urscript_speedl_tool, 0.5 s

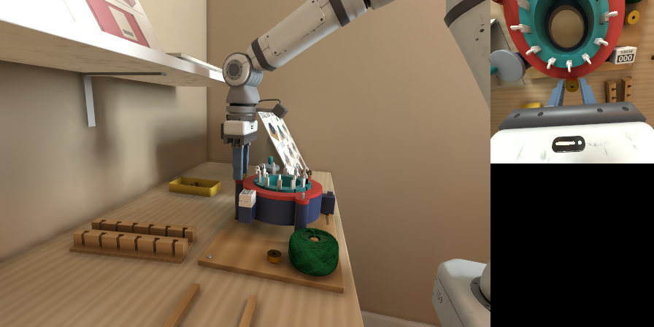R -6 154 588, 0 100 0, -28 0 -96, 31. Base. Camera 1060, 1 22 98, 100 -3 0

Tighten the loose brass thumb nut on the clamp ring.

speedl(in_tool([-0.001, 0.000, -0.001, 0.00, 0.01, -2.23]), a=5)
rq_move(184)
set_base([0.000, 0.000, 0.000])
